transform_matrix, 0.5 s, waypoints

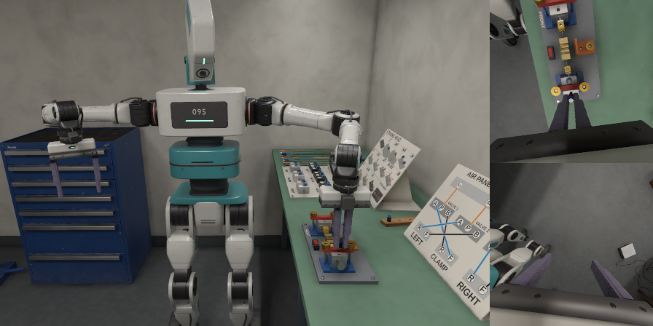R 345 -370 209, 0 0 -100, 44 -90 0, 100. L 493 439 104, 0 0 -100, 1 100 0, 13. Base. Camera 1342 191 602, -96 -2 -29, -2 100 -2
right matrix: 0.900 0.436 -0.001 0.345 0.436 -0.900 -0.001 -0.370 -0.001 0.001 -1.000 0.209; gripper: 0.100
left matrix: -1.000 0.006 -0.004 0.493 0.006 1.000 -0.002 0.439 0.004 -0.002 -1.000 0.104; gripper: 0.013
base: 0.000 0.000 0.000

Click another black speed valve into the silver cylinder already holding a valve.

right matrix: 0.900 0.436 -0.001 0.345 0.436 -0.900 -0.001 -0.369 -0.001 0.001 -1.000 0.209
left matrix: -1.000 0.007 -0.003 0.494 0.007 1.000 -0.001 0.439 0.003 -0.001 -1.000 0.074; gripper: 0.000
